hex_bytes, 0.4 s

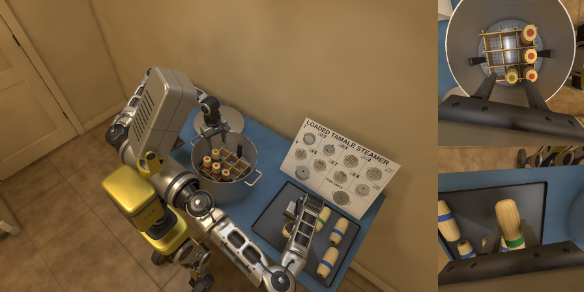R 273 985 409, -10 99 9, -83 -13 54, 41. L -22 876 738, 12 99 -11, -87 5 -49, 60. Base. Camera 1109, -1 77 64, 100 2 0

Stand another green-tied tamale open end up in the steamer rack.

668BBB64D59B6F826EAA79A47406549B9A74DD274C800800800
